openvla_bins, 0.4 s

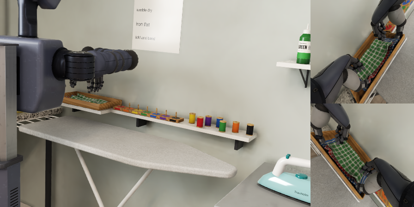R -348 -76 2004, -9 98 15, 23 -12 96, 32, tips 14 24 125, 21 70 126, 4 70 125, -13 71 122, -28 72 110. L -489 -104 2091, -9 98 15, -83 0 -56, 32, tips 15 -23 124, 21 -70 125, 4 -70 125, -13 -71 122, -28 -72 110. Base. Camera 1403, 7 -98 -19

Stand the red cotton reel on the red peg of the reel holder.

135 129 137 128 131 129 63 129 134 127 128 125 128 128 127 128 128 126 128 128 125 128 130 129 139 129 121 127 63 128 121 127 128 131 128 128 130 128 128 131 128 128 130 128 128 128 128
